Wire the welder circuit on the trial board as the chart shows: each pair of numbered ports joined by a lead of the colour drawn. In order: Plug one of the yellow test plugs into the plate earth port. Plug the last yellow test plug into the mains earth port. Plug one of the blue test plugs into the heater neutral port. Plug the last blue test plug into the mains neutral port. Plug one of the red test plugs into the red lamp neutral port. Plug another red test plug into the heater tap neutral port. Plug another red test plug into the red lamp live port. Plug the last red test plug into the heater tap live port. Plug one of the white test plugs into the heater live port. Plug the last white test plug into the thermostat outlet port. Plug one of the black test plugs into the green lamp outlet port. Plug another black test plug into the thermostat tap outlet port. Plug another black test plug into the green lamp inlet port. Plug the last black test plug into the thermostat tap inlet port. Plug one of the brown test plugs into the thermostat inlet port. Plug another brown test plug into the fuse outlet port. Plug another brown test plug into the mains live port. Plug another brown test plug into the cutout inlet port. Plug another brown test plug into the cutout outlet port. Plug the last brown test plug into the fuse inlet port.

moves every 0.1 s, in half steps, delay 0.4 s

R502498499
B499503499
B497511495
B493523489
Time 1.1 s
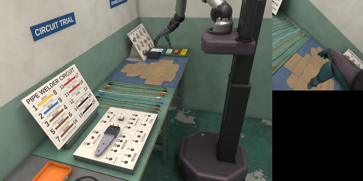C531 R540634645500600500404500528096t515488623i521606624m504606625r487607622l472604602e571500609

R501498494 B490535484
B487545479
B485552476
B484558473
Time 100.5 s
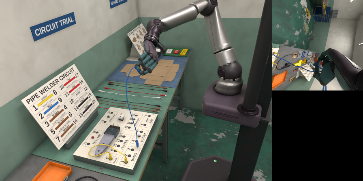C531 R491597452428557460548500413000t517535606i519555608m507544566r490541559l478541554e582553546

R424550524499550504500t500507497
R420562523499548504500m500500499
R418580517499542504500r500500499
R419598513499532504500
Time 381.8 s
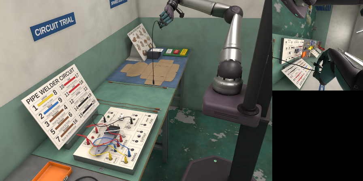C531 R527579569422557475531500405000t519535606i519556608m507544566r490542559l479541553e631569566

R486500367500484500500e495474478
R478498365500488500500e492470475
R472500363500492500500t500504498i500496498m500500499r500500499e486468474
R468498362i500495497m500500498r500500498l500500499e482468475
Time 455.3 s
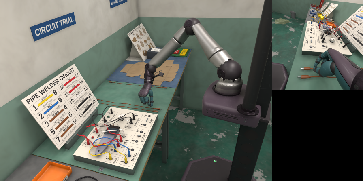C531 R509691535525594476432500427000t515538625i521550622m506543574r490540566l478539560e575582570

hold
hold
hold
R498518501500498500500
R493536502500496500500
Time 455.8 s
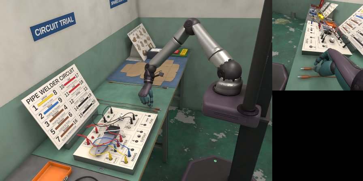C531 R509691535525594476432500427000t515539625i521555625m506543574r490540566l478539560e575582570

R493544502
R496536501
R500522500
R502510499
R516504494
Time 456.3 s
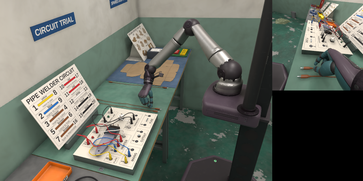C531 R508694536525594477433500426000t515539625i521556625m506543574r490540566l478539560e573586572

R532500489
R545498484
R549498483
R550498482
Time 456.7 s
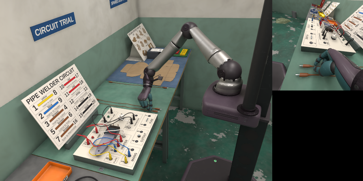C531 R508698536526594477433500426000t515539625i521556625m506543574r490540566l478539560e572588572

R550498482
R552498482
R549500483e520482503
R536500488e512486501
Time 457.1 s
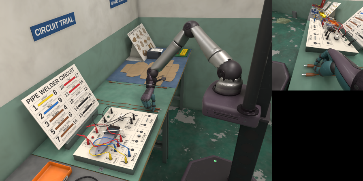C531 R514698534525594477433500426000t515539625i521556625m506543574r490540566l478539560e577585573

Re502492499
hold
R502496499
R500486500i501499500
